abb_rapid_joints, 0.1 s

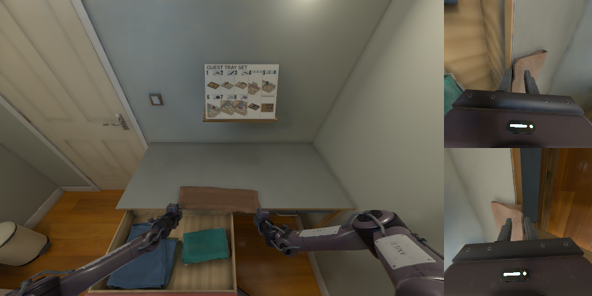R joints 48 36 -125 76 27 -40 10, 494 -199 828, 74 4 -67, -67 -1 -74, 26. L joints 11 39 -60 73 14 -18 -30, 520 241 829, 74 -8 -67, 67 0 74, 27. Torso joints 937. Base. Head 0 43. Camera 140 0 1653, 73 0 -68, 0 -100 0
T_ROB_R: MoveAbsJ [48.4,35.9,-124.6,76.4,27.2,-40.4,9.8], vmax, fine, tool0;
T_ROB_R: g_MoveTo 26.3;
T_ROB_L: MoveAbsJ [11.3,39.1,-59.9,73.4,14.4,-18.4,-29.6], vmax, fine, tool0;
T_ROB_L: g_MoveTo 26.7;
Set_torso [937.1];
Set_base [0.0,0.0,0.0];
Set_head [0.1,43.0];

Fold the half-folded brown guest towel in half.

T_ROB_R: MoveAbsJ [47.3,39.0,-123.6,81.3,30.6,-41.7,5.0], vmax, fine, tool0;
T_ROB_L: MoveAbsJ [8.7,42.4,-59.9,78.9,16.0,-20.1,-29.7], vmax, fine, tool0;
Set_base [0.1,-0.2,0.0];
